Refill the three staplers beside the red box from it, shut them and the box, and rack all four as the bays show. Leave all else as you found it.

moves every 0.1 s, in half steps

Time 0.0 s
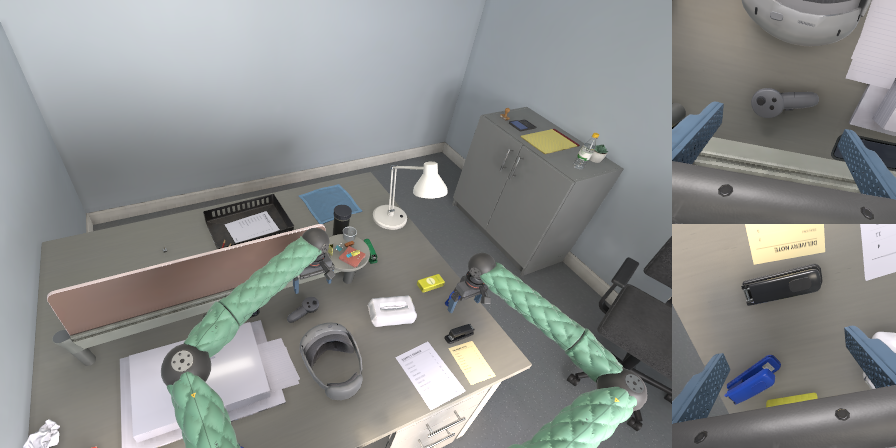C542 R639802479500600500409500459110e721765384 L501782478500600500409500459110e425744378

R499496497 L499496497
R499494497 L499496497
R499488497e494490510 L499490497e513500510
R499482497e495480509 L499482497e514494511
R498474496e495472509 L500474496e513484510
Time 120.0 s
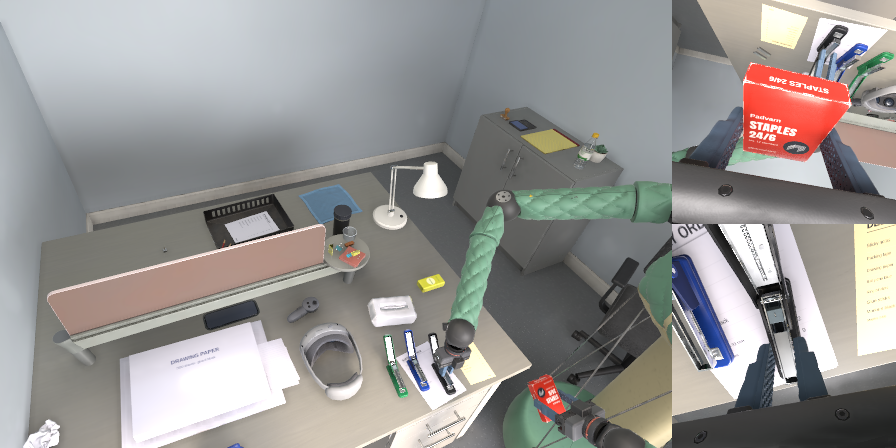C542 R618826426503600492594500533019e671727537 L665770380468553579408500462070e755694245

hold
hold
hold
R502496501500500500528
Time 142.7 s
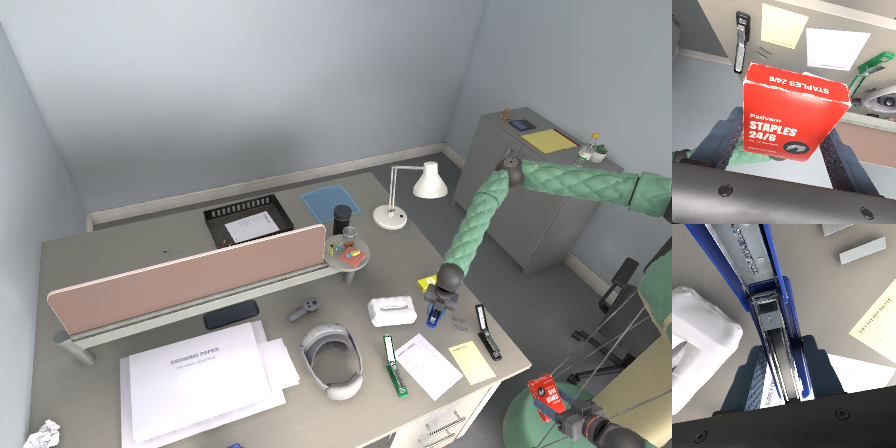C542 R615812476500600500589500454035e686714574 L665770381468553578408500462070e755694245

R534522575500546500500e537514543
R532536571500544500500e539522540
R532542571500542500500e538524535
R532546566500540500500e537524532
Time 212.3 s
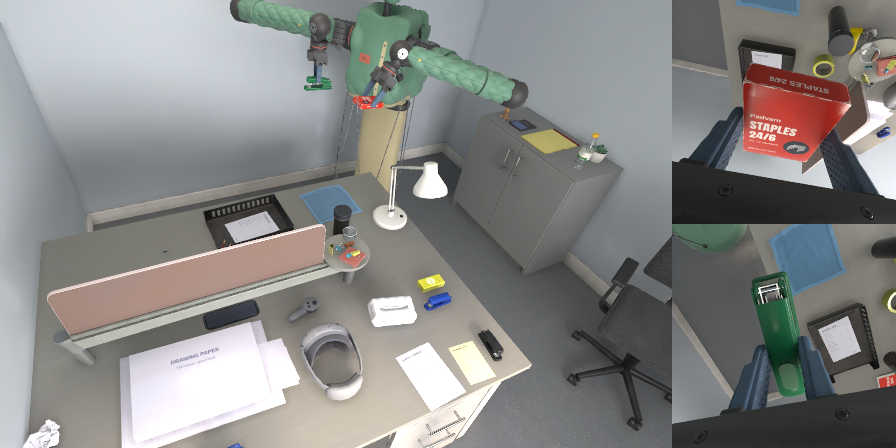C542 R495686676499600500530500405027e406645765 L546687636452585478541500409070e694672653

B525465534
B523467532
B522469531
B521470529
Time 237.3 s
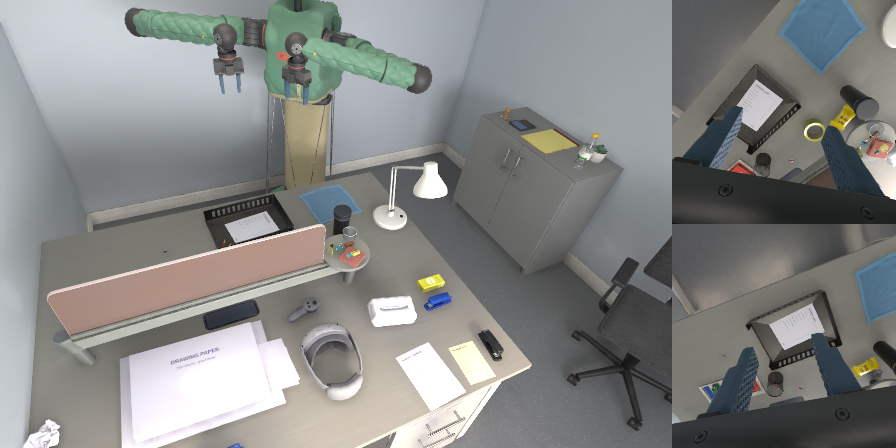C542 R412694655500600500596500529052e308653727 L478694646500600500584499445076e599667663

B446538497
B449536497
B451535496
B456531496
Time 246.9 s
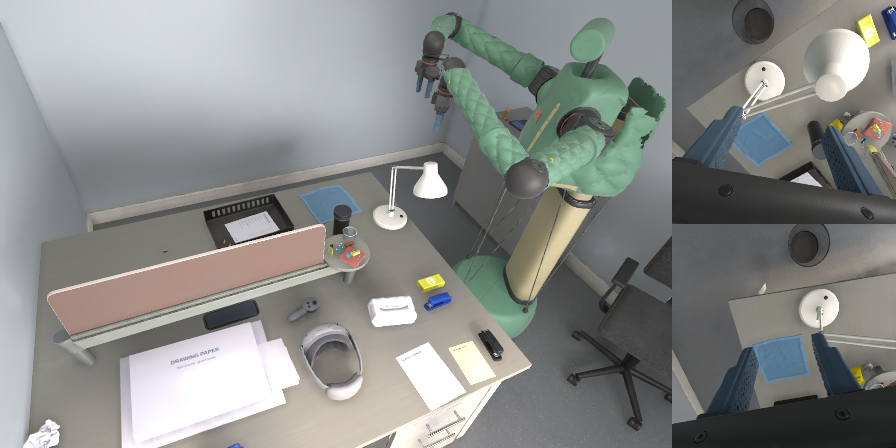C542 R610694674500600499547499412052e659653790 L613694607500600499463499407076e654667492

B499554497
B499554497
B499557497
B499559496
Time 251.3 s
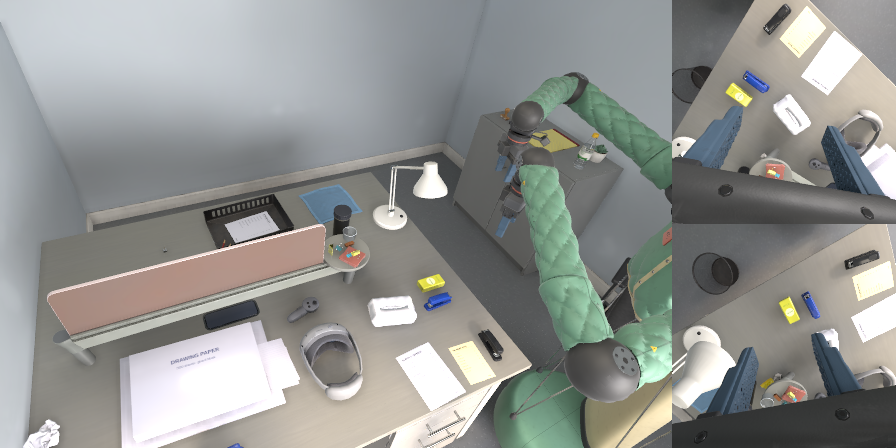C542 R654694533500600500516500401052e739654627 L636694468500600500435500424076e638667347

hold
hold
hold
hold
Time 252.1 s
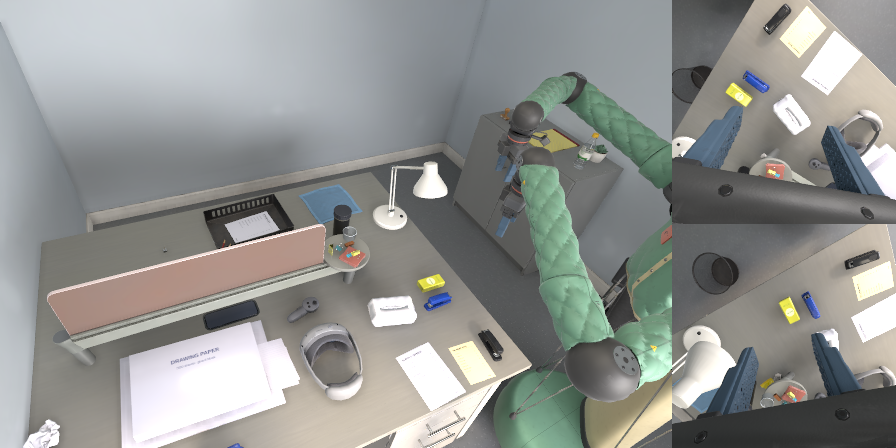C542 R654694533500600500516500401052e739653627 L636694468500600500435500424076e638667346

R502514497 L508512498500502500476
R498534492500498500500 L516534493500504500500
R490564485500494500500 L522566490500510500500
R483590478500492500500e465548488 L528590489500514500500
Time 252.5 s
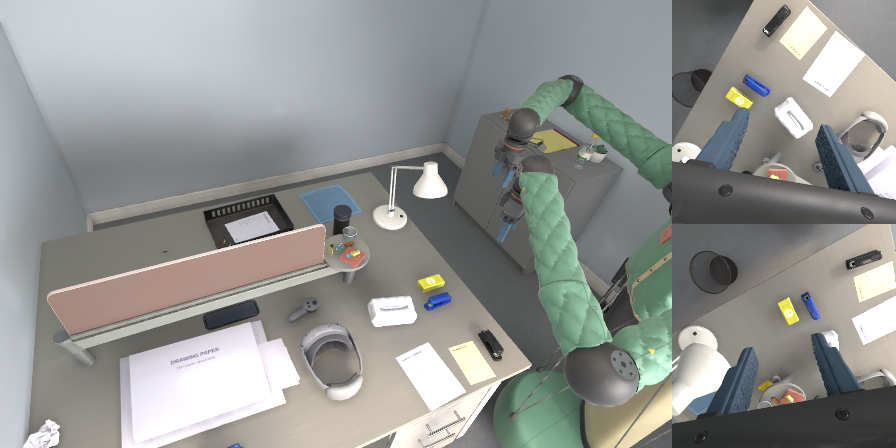C542 R654699532500600499517499402052e736657626 L638699468500600500433500426064e639671344

R480610476500492500500e460558485 L533610487500514500500
R480612476500492500500e459558482 L534612486500514500500
R481614474499492502500 L536614487500516500500
R481614474501492503500 L536614487500516500500
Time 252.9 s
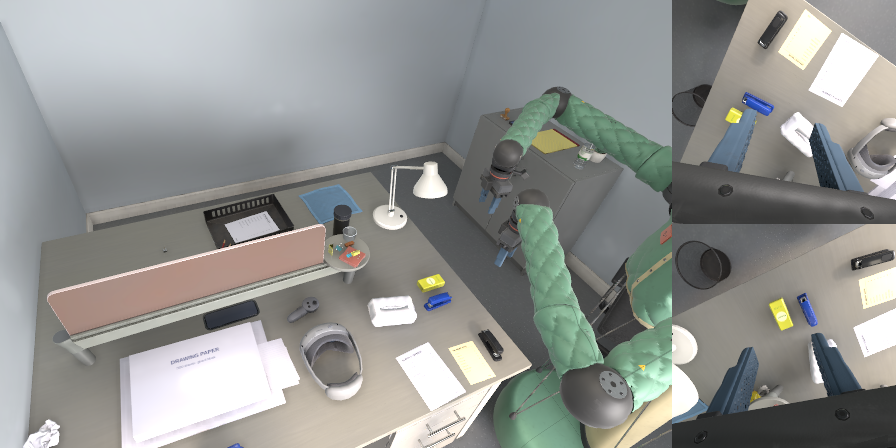C542 R648727526500600499524499403052e729669624 L646727464500600500424500435052e640683340

R482612475502492501500e461562476 L538610488500516500500e507550488
R482612475500492500500e463562475 L538612488500516500500e507550492
R481616474499492502500e463566473 L536614487500516500500e508556491
R480614476499492502500e464568471 L536612487500516500500e508552495
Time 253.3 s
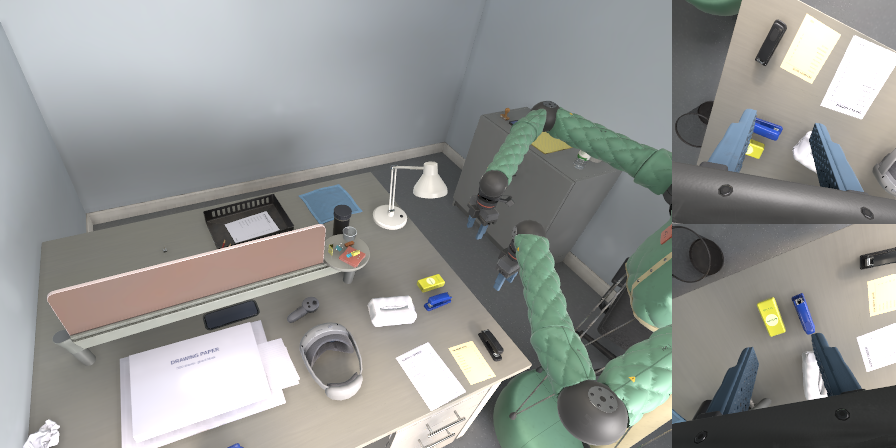C542 R643752520500600500530500405052e721682619 L653752461500600499417500445052e642694337

R481612477500492500500e462570465 L536612487500516500500
R481612477500492500500e465568465 L536612487502516501500
R481614474499490502500e466566463 L536614487502516501500
R481614474501492503500 L536614487500516500500
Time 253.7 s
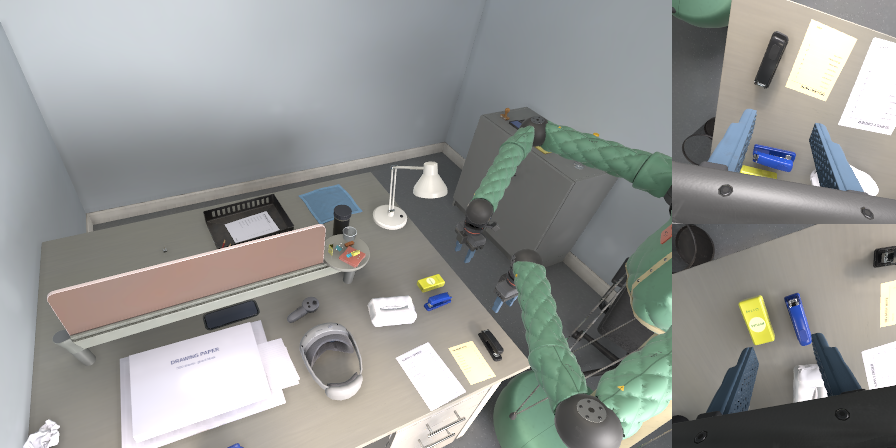C542 R638777515501600500537499407052e715695612 L660777458500600500411500455052e645705335

R480612476501492503500 L535614489500516500500
R480614476500492500500e470572454 L536614487500516500500
R481610477500492500500e471566452 L534610486500514500500
R483600478499492502500e474562454 L531600488500514500500
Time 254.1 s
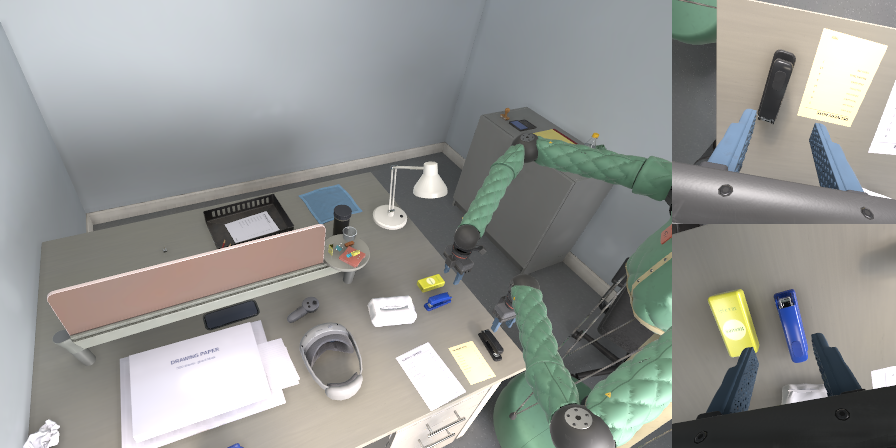C542 R633802509501600500542500409052e709709603 L667802455500600500406500466052e648717335

R487576483499494502500e481550463 L526576492500510500500
R494544491 L516542496501506503500
R499518497 L510518499
L505504499500502500500
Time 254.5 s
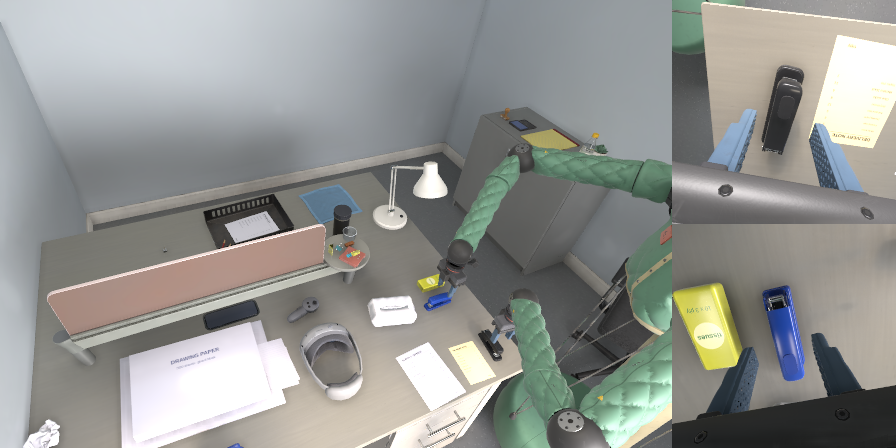C542 R631815507501600500544500410052e707716599 L671815454500600500404500471052e649723336

hold
L502496501
hold
hold
R500498500 L502498501
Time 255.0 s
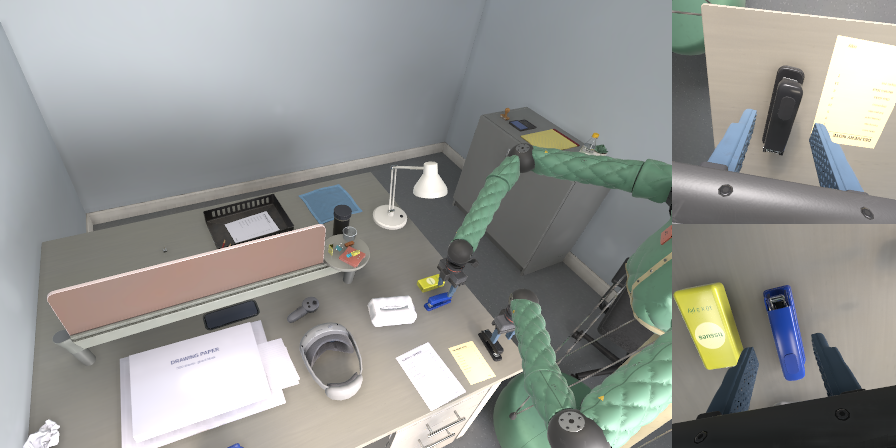C542 R631815507500600500544500410052e707716599 L671815454500600500404500472052e649723336

L502498501
hold
R502496501 L502496501
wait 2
R498504496 L501506505
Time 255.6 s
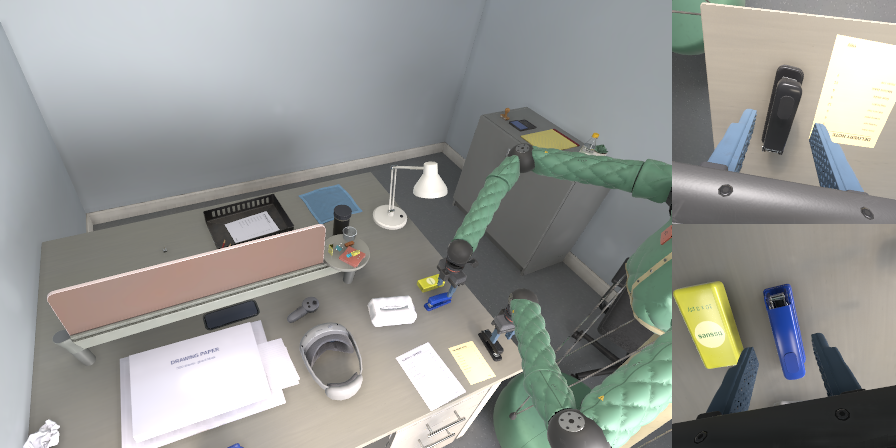C542 R631815507500600500544500410052e706716599 L670814454500600500404500472052e649723336

R491514492 L498516511e491506518
R486526492 L499526513500502500500e490510524
R485532491 L497534512
R491534492 L499536509
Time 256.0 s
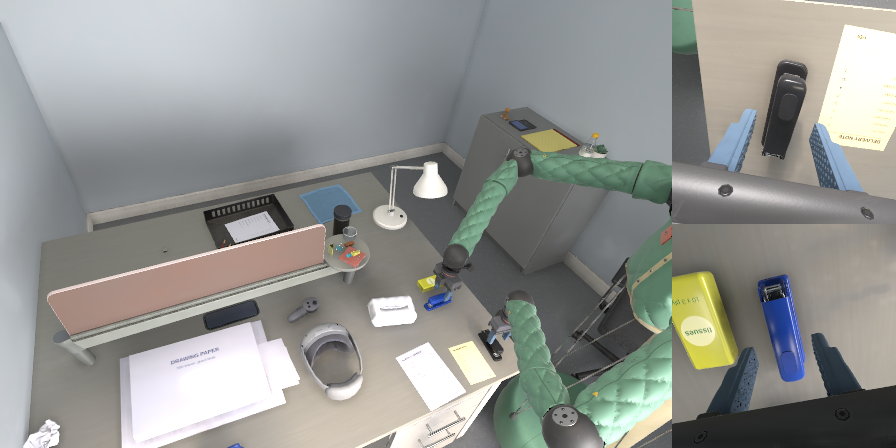C542 R627820505500600500544500410052e704719595 L669821456500600500404500472052e648725339

R499530497 L501528505
R502520501 L503520502
R504510500 L504510500
L502502501
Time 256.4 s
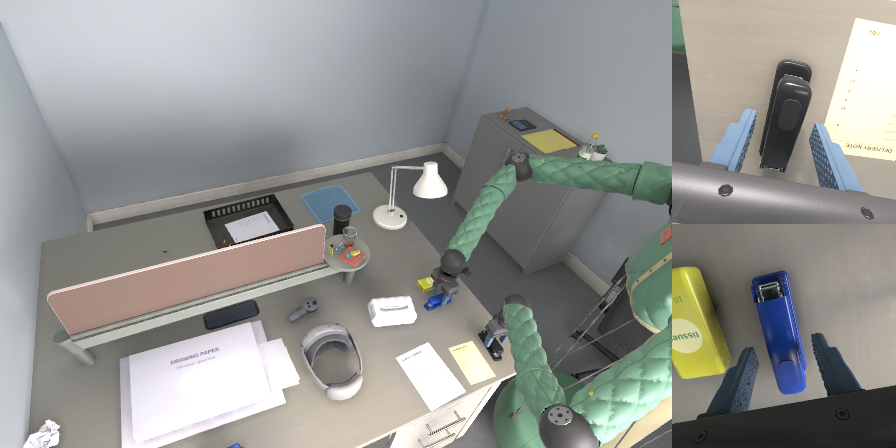C542 R627825505500600500544500410052e704722593 L669826457500600500404500473052e648728341

R503500499 L502500501
hold
R502498501500500500466 L503498499500500500466
hold
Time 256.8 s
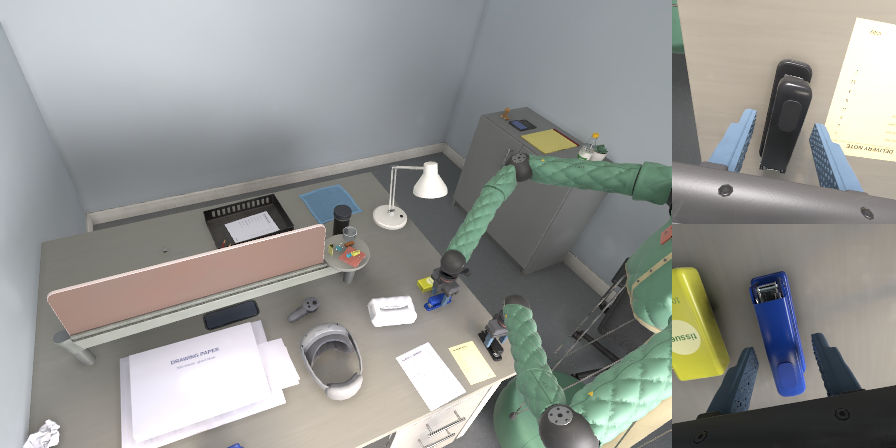C542 R627826504500600500544500410052e704723593 L669826457500600500404500473051e648728341

L502496501
hold
hold
hold
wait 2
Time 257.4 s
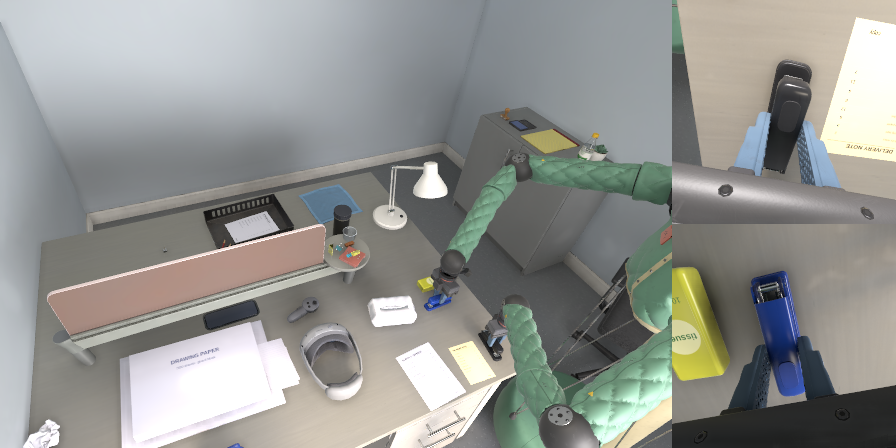C542 R627826504500600500544500410027e704723593 L669826457500600500404500473027e648728341

R502488501 L502488501
R502476501 L502474501
R503452502e493478500 L502452501
R505432503e495464509 L501430503500502500500
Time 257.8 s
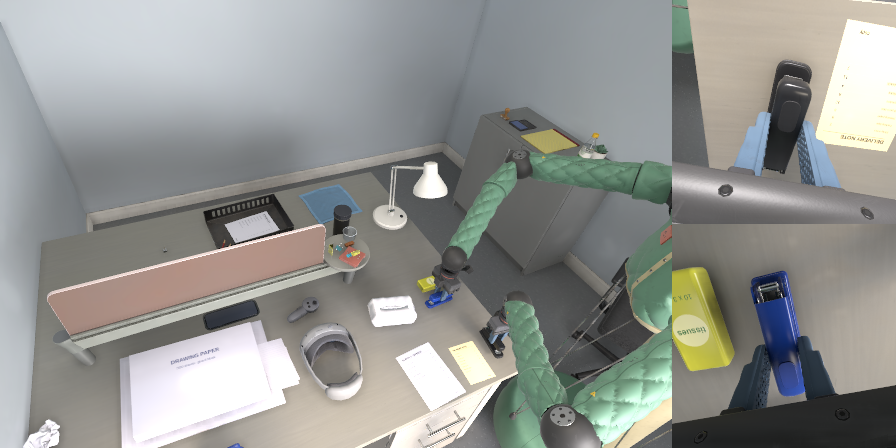C542 R627819505500600500544500410027e704720594 L669819457500600500404500473027e648726340

R506408506500502500500e498456515 L492410505500508500500
R510398511500502500500e504456521 L484398507499514502500
R512386519500502500500e506448525 L475388510497518501500
R516386524500504500500e509444527 L470386515498520499500
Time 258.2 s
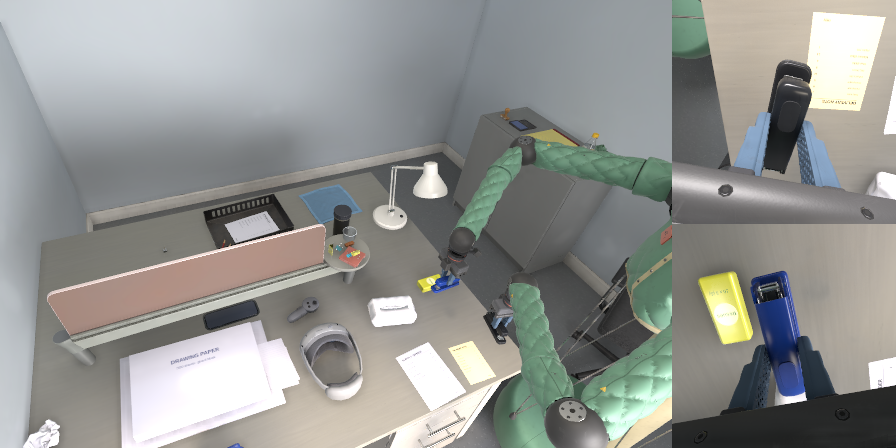C542 R628800507500600500543500410027e706708601 L665800458500600500402499482027e645715338

R516384524500504500500e510444525 L468386514500522500500
R517382522e512444523 L468386514500524500500
R515382521500504500500e513446522 L468386514500524500500
R515380521e514448520 L466382514500522500500
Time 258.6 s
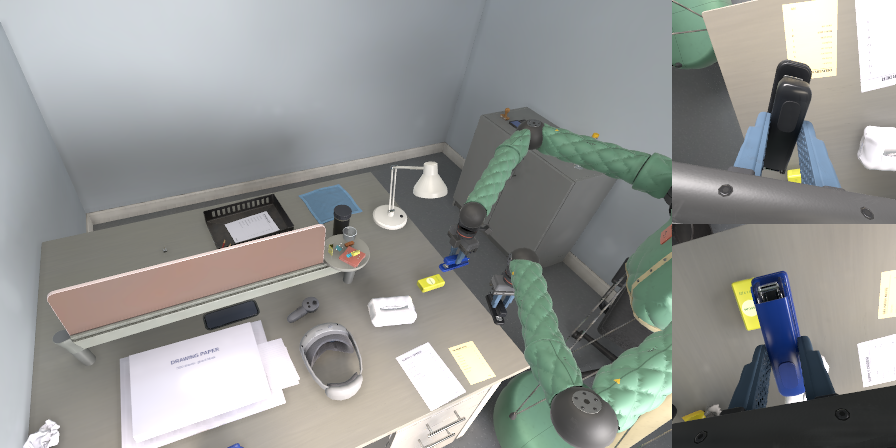C542 R632772512500600500540500408027e710694608 L657772461500600500400500501027e643701338

R517382522500504500500e515450518 L467384513500522500500
R518384525e516444519 L468384514500524500500
R516382524498504499500e516446517 L467384515500524500500e491476506
R516382524e517446515 L467384515500522500500e488450516
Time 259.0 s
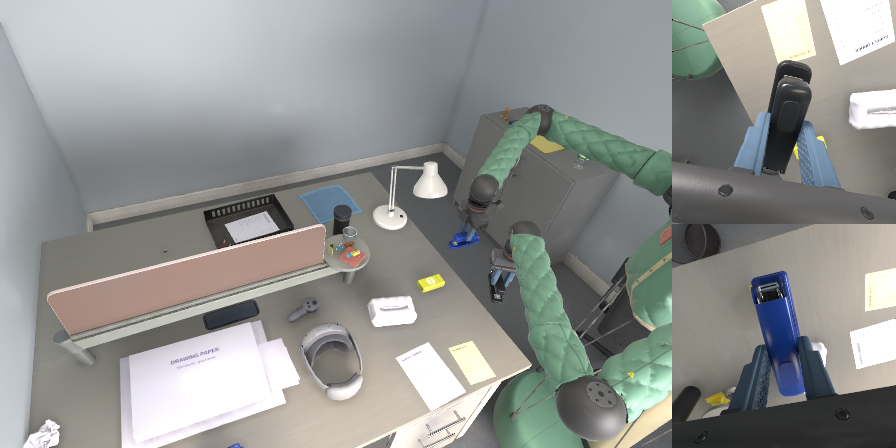C542 R635747517500600500538500407027e715681613 L649747464501600500402501519027e641691338

R514382523500504500500e509472505 L468384514499522502500e490434517
R517382522e514450508 L468382514499522502500e492444521
R519384523500504500500e516438508 L468384514500524500500e492458521
R517380522e516442505 L468384514500522500500e491456523
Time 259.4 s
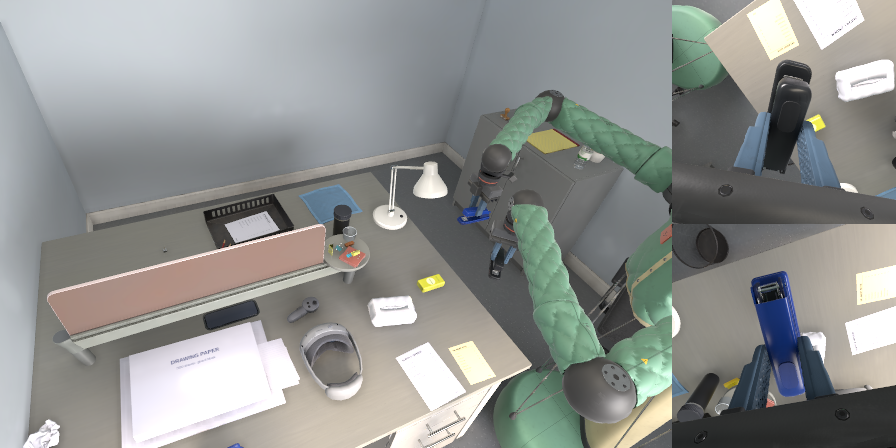C542 R638722522500600500535500407027e721668617 L641722467500600500407500536027e640677341

R517384522501502498500e514454504 L468386514500522500500e491458527
R516380524500504500500e515452502 L466382514500524500500e490458529
R515390521500504500500e513458501 L470390515500522500500e490462532
R516394519e513460498 L473396514499520502500e489464530
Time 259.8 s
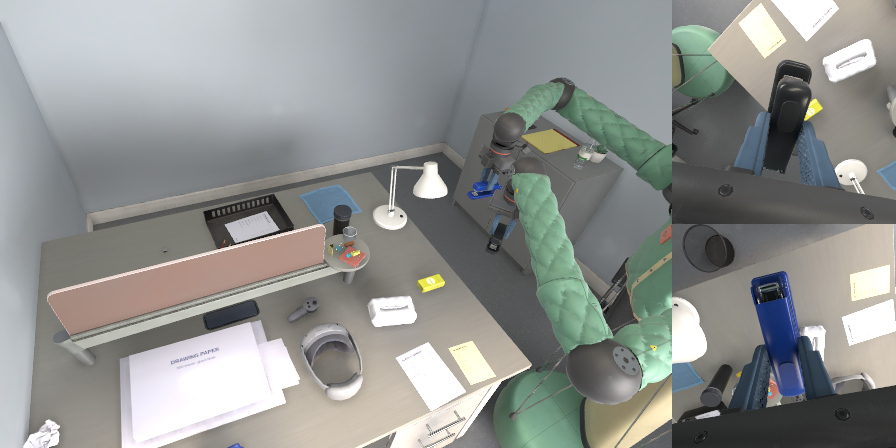C542 R641697526500600500534500406027e726656619 L634698469501600500414500551027e639667345

R514422516500502500500e505472496 L480422509499514502500
R508450510 L490450505500510500500
R504476505 L496474502
hold
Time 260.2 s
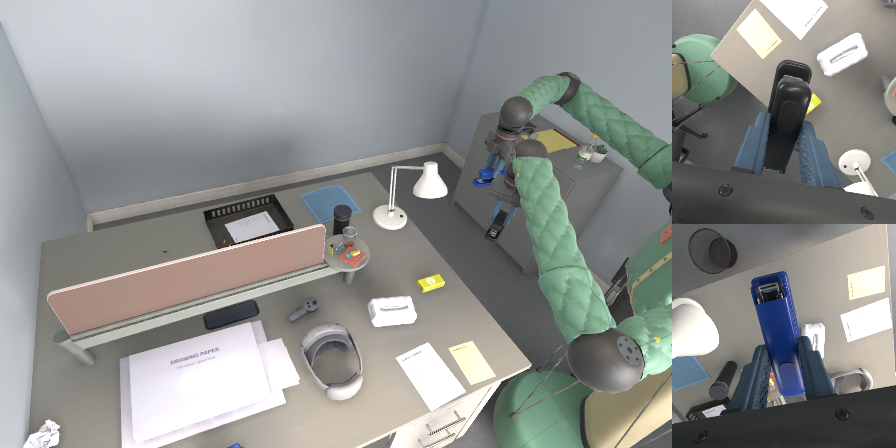C542 R642689528500600500533500406027e728651619 L631689470501600500417501556027e638662348

hold
hold
hold
hold
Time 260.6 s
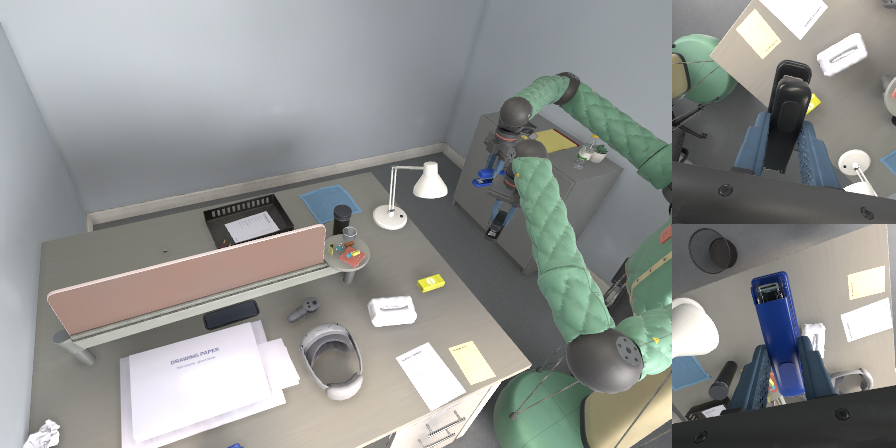C542 R642689528500600500533500406027e728651619 L631690470501600500417501556027e638662348

R506496501 L506496501
R508496502 L506496501
hold
hold
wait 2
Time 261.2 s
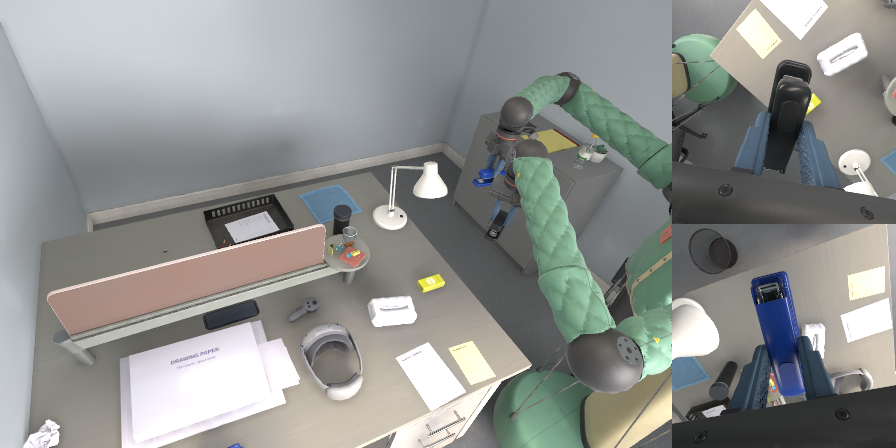C542 R642689528500600500533500406027e728651619 L631689470500600500417501556027e638662348

B503498500
B506496501
B509494501
B511493501
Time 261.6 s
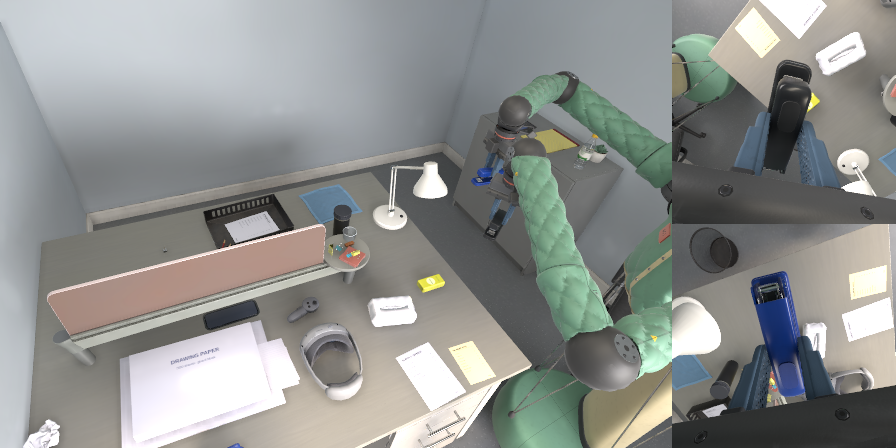C542 R641688530500600500533500406027e727651622 L630689472500600500417500556027e637662350

B514491501
B517489502
B520487502
B522486502
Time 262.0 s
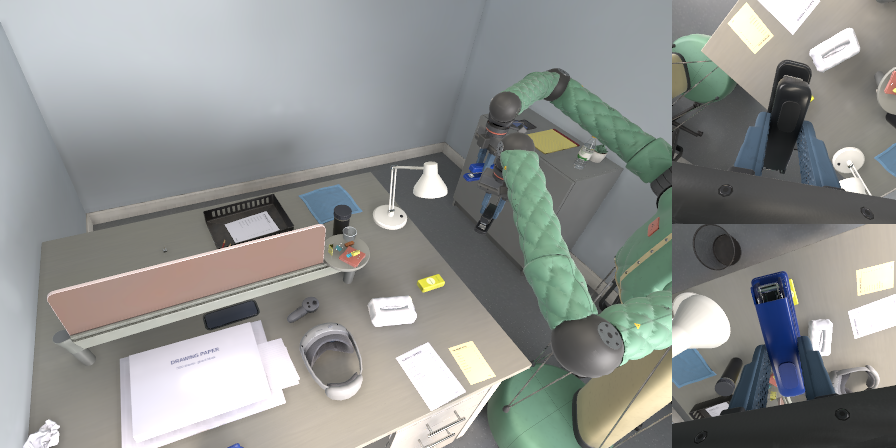C542 R635689536500600500533500406027e721651628 L625690478501600500417501556027e632662356

B524484502
B525483503
B526483503
B528482502
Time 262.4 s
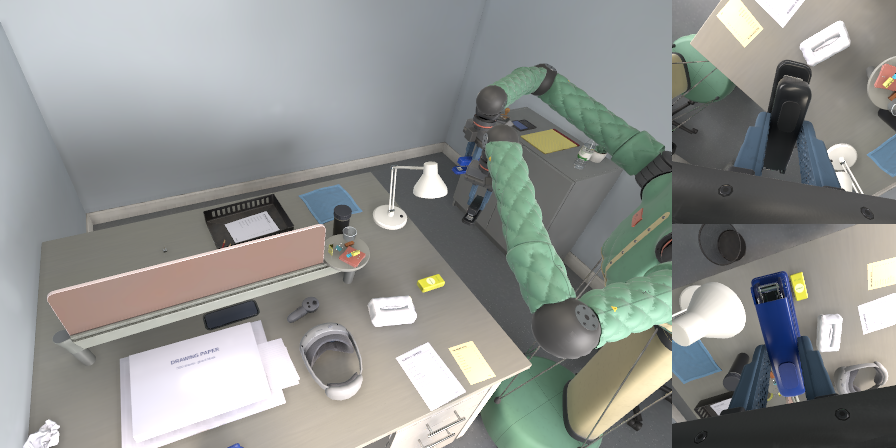C542 R627689546500600500534500406027e712651638 L618690488501600500416501555027e626662365

B529481502
B530481503
B530481503
B530480503
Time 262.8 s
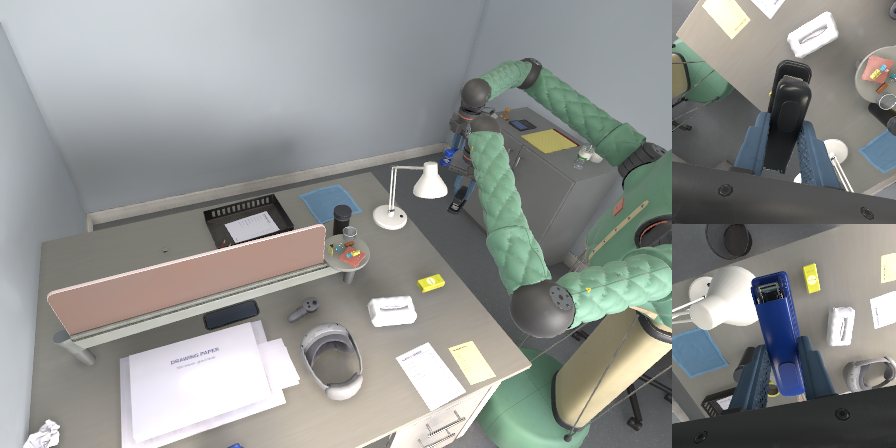C542 R618689557500600500535500406027e702651650 L608689499500600500416500554027e618662377

B529481503
B529481503
B527482502
B526483502
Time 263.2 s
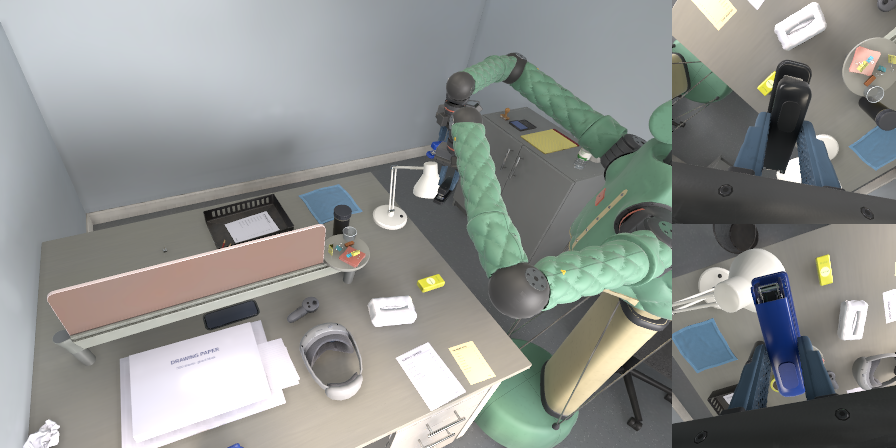C542 R609689568500600500536500407027e692651662 L600690510501600500416501554027e610662387

B524484503
L504496500 B522485502
B520487502
B519488502
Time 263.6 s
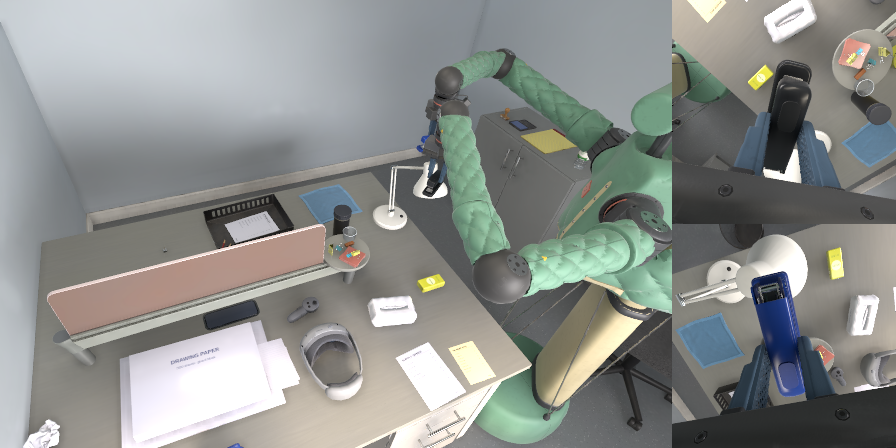C542 R601689577500600500536500407027e684651671 L593690518500600500415501553027e604662396

B516490502
B514491501
R503496499 B511493501
B507495501
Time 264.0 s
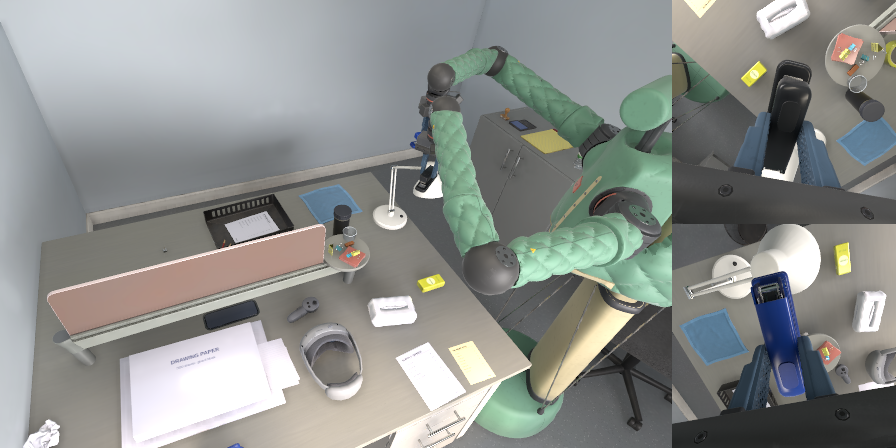C542 R596689582500600500537500407027e679651676 L588690523501600500415501553027e600662401

B504497500
hold
B501497501
B501491502
